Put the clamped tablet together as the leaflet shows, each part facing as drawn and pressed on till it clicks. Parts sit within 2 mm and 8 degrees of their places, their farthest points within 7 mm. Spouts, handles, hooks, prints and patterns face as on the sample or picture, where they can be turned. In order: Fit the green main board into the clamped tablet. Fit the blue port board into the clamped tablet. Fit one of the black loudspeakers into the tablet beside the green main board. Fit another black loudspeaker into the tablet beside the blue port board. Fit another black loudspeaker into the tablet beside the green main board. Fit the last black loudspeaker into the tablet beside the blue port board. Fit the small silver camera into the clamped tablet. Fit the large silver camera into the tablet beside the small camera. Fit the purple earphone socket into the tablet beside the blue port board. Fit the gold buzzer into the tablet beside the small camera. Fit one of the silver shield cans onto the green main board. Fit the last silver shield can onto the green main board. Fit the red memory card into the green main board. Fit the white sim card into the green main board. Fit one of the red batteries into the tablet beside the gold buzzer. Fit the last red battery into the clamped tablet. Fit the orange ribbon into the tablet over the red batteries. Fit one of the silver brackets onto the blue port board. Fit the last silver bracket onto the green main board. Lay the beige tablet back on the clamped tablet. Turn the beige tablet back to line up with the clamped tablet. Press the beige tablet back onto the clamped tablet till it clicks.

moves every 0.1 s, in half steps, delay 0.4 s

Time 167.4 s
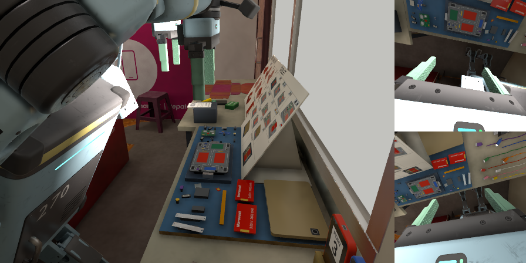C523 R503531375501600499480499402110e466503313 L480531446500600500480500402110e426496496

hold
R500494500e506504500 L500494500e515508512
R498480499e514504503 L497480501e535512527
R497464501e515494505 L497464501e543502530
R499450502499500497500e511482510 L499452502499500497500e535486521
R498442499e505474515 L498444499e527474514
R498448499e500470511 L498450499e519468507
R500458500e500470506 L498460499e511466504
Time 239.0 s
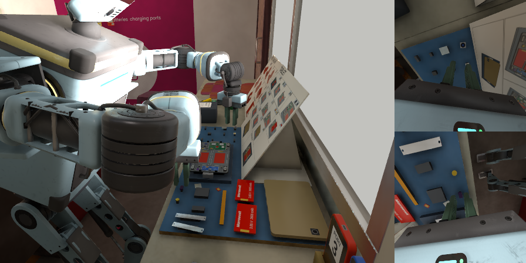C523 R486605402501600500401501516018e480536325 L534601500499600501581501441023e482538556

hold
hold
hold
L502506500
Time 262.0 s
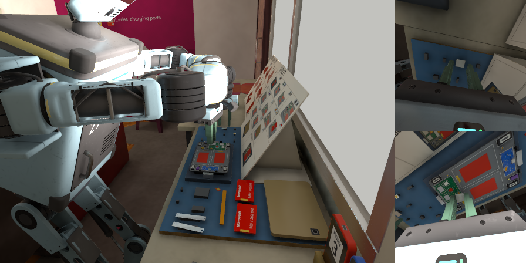C523 R510597453500600499463499407018e491533376 L526606508500600501598500480031e473539562

R500502500500498498500
hold
hold
R502506500
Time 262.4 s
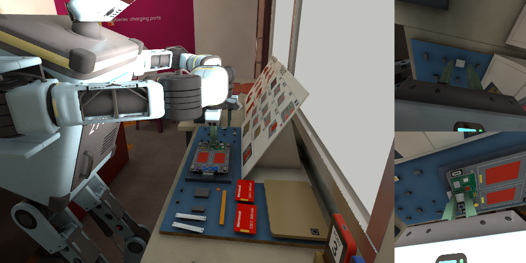C523 R512601460500600500484500401018e490537386 L526606508500600501598500480031e473539562

R502510500
R500510500
R498504500502500500505
hold
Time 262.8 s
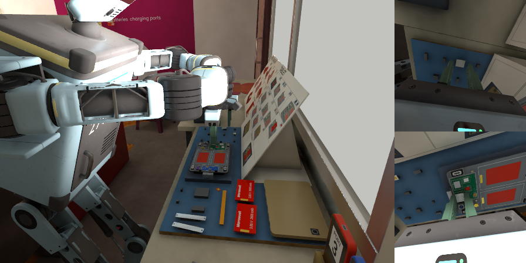C523 R512601460501600500485500401018e490537386 L526606508500600501598500480031e473539562

hold
hold
hold
R500496500
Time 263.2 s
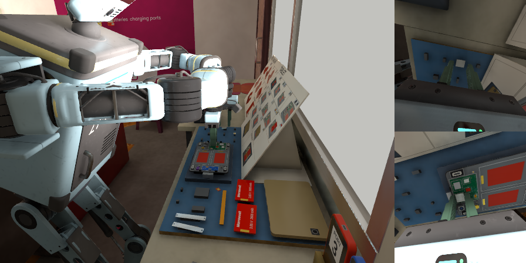C523 R512603460501600500485500401023e490538386 L526606508500600501598500480031e473539562

R500492500
R500492500
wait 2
R500500500498500500476
hold
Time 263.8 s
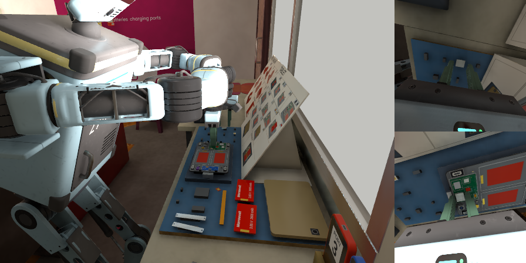C523 R512602460501600500485501401023e490537386 L526606508500600501598500480031e473539562

hold
hold
R502502500
R500508500
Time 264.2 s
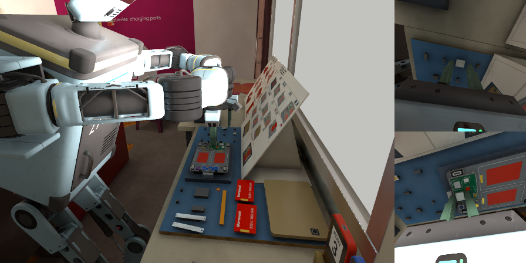C523 R512601460501600500485500401021e490537386 L526606508500600501598500480031e473539562

R500516500
R500522500
R500528500
R500530500
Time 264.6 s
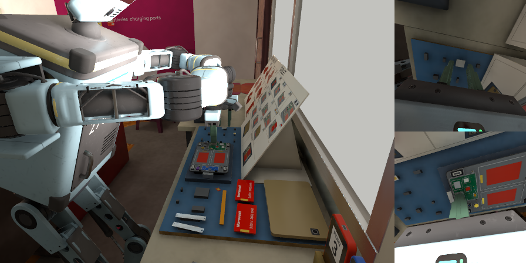C523 R512601460501600500485500401000e490537386 L526606508500600501598500480031e473539562

R500530500500500502500
hold
hold
R500508500 L504508502500496500500
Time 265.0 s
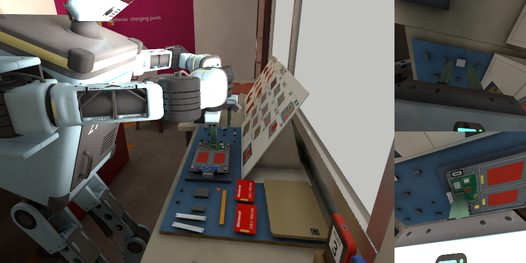C523 R512602460501600500485500401000e490538386 L526606508500600501598500480031e473538562

R500490500 L506514505500492500500
R500486500 L504512504
L500506502
hold
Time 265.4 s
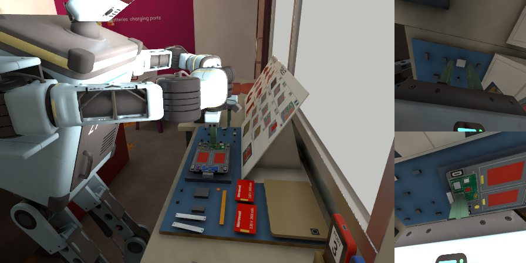C523 R512602460501600500485500401000e490538386 L526606508500600501598500480031e473539562

hold
R502500500
hold
L500500498500500500487
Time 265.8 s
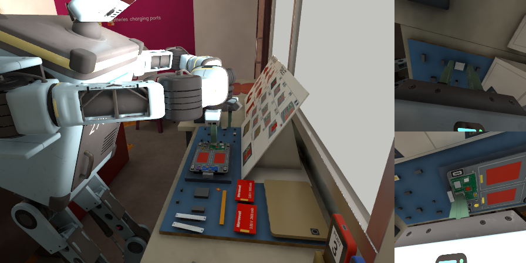C523 R512601460501600500485500401000e490537386 L526608508500600501599500484031e473539562

hold
hold
hold
R500498498
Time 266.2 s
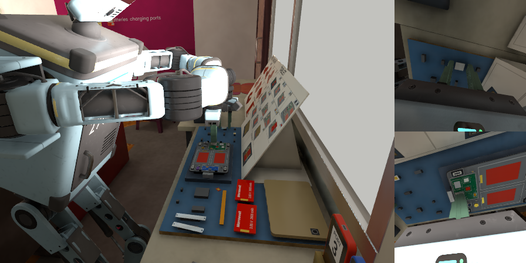C523 R512601460501600500485500401000e490537386 L526609508500600501599500484031e473539562

R499490492500506500500 L500494500
R500482478500516500521 L500486498
R500478446500528500500e510476445 L497476488
R499476415500536500500 L495470471
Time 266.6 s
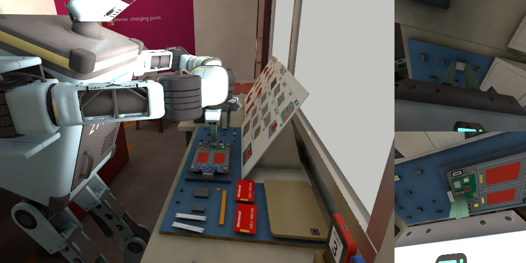C523 R512600460501600500485500401000e490537386 L526609508500600501599500484021e473539562

R497482397500540500500 L491468439
R498490389500542500500 L486468410e548492465
R498498387500542502500 L485474396e560494452
R498504387500540502500 L484482392e565500441
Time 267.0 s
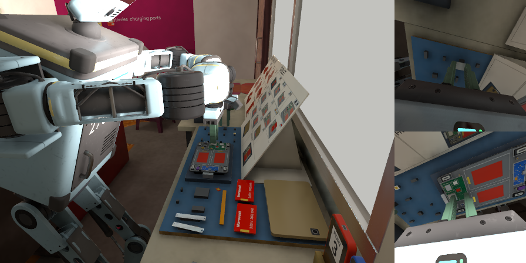C523 R512596452501600500470500405021e491534380 L526605507500600501599500484021e474539562

R498514387500540502500 L482492389e566502435
R500524391500542500500 L484496392e562502428
R500536407500542500500 L485504402e554506430
R500544428500538502500 L487512414498502500500
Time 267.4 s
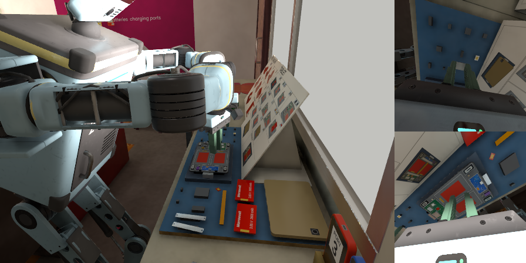C523 R512595428501600500442501419021e491530356 L523598487500600501599500484021e483537555

R497542457498528502500 L490520445
R500528482498518500500 L497518472
R500516496 L499512492
R500506500500502500500
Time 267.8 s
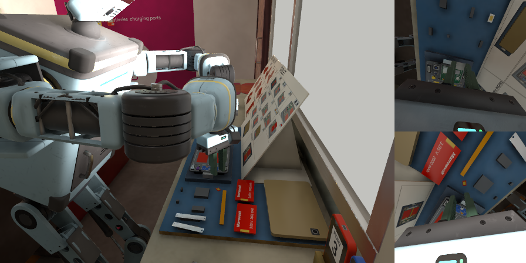C523 R512601406501600501419501441021e485532335 L520598465500600501599500484021e497538540

R500500500
L500500500
hold
L500506500
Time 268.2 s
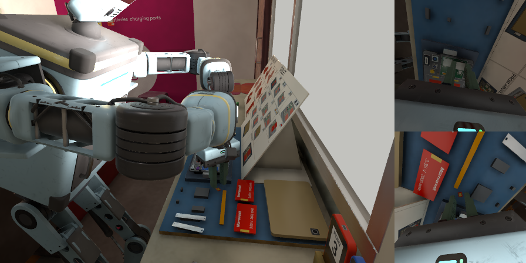C523 R512606402500600500413500451021e483535331 L519601459500600501599500483021e501541533

L498510500
L498508500
L500504500500500500505
hold
L500500500
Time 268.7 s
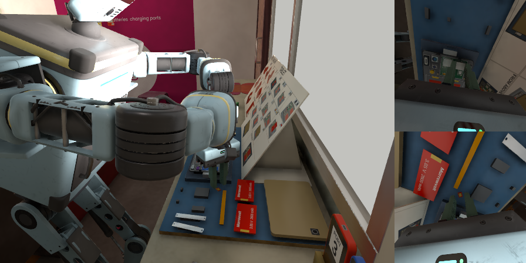C523 R512606402500600500413500451021e483535331 L519602459500600501599500483021e500541533

L500496500
L500494500
L500494500
hold
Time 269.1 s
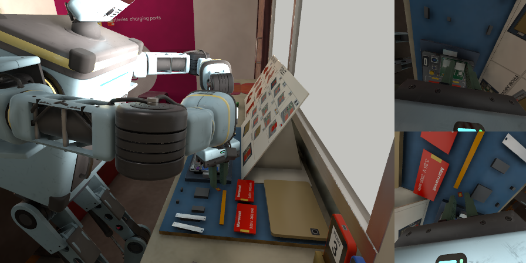C523 R512606402501600500413500451021e483535331 L519603459500600501599500483026e500541533

hold
L500500500500500500474
hold
hold
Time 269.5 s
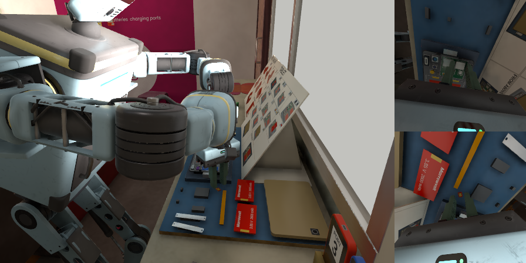C523 R512606402501600500413500451021e483535331 L519602459500600501599500483026e500541533

hold
L500502500
L500508500
L500516500
L500522500
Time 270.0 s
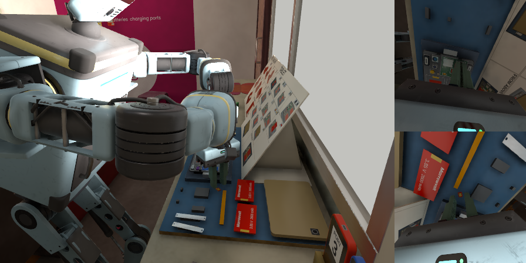C523 R512606402501600500413500451021e483535331 L519602459500600501599500483000e500541533

L500528500
L500530500
hold
hold
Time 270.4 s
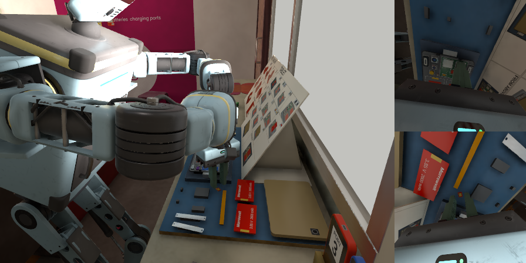C523 R512606402501600500413500451021e483535331 L519603459500600501599500483000e500541533

hold
R504512500 L500508500
R506524501 L500490500
R504522500 L500486500
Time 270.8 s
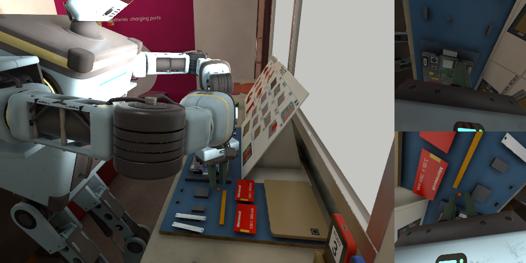C523 R511606402501600500413500451021e483535331 L519603459501600500599499483000e500542533

R500512500 L498488500500500500500
L498496500
hold
hold
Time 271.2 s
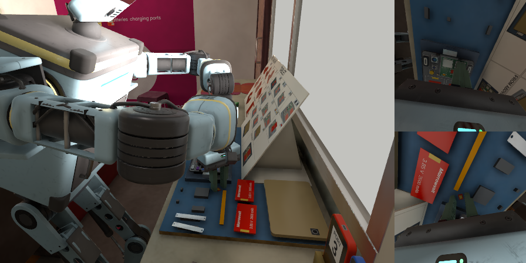C523 R512610402500600500413500451021e483537331 L519602459500600501599500483000e501542533

hold
R500502500500500500488
hold
hold
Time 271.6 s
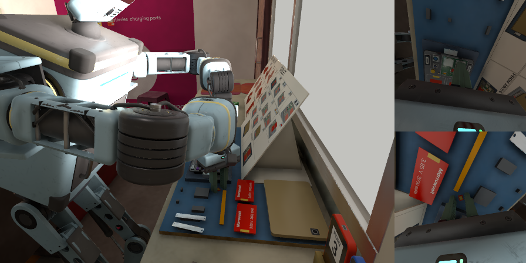C523 R512610402501600500413500451021e483538331 L519601459500600501599500483000e500541533

hold
R500500500 L500500500500502500500
R500490500500500500497 L503494506500512500500
R500474500 L508488517500526500524
R501462508500506500500 L516486536500546500500
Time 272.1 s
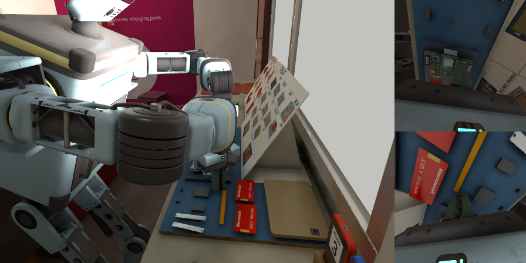C523 R512610402501600500413501451010e483538332 L519601459500600501599500483000e500541533

R502458522500514500500 L524488555500564500500e475484542
R504454559500524500500 L530494570500570500500e471484545
R506456593500534500500 L532498574500572500500e467492547
R506468613500536500500 L532502576500572500500e467494543
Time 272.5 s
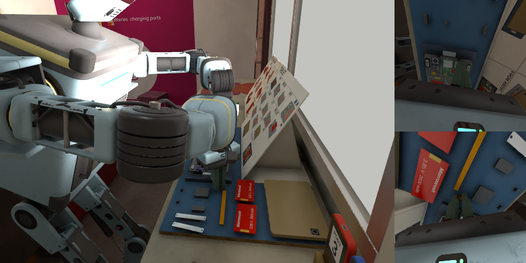C523 R512608402501600500413500451009e483536331 L520600460500600501596500473000e500540535

R507480619500536500500 L532502574500572500500
R507494619500538500500 L532506574502574500500
R507502616500538500500 L532508572500574500500
R506512607500536500500 L529514568500572500500
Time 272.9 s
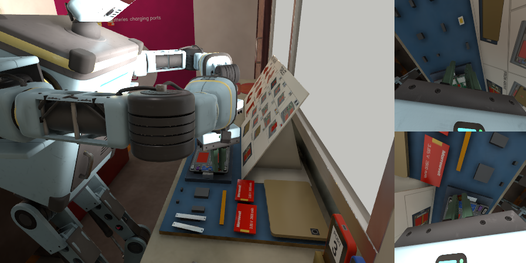C523 R513598414501600500406501467009e487532341 L526598474500600501571501430024e494538544

R506520593500534498500 L524516557500568498500
R503524561502526498500 L516516538500552498500
R503524530502516498500 L510514519502534500500
R503514508500508498500 L505508507502516500500
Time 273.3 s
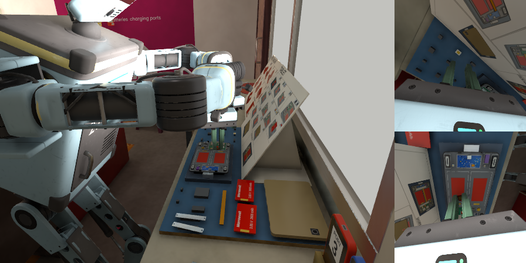C523 R514596436500600499400500491009e492533366 L532599488500600501531501405024e487537552

hold
hold
hold
R498508500
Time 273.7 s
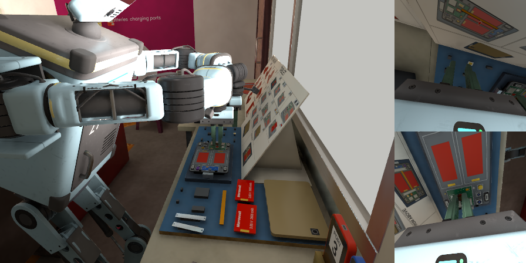C523 R515600454501600500401501514009e491536380 L536602499500600501485501401024e484538555

R498512502
R498510502
R498504500502498500505
hold
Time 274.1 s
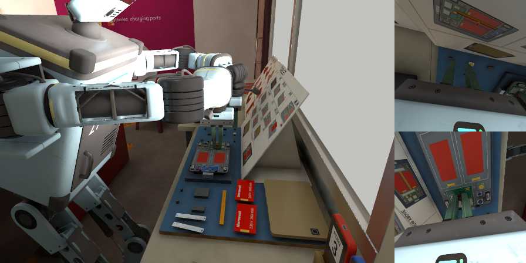C523 R515601454501600500401501516009e491536381 L537603499500600501483501401024e484538554

hold
hold
hold
R500496500
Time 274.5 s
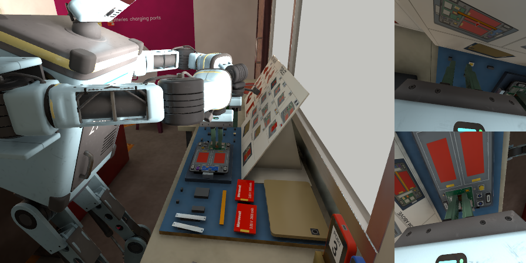C523 R514603454501600500401501515014e491537381 L537603499500600501483501401024e484538554

R500492500
R500492500
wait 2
R500500500500500500485
hold
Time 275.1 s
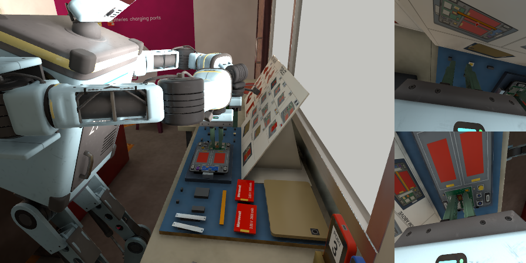C523 R514602454501600500401501515014e491537380 L537603499500600501483501401024e484538554

hold
hold
R500502500
R500508500
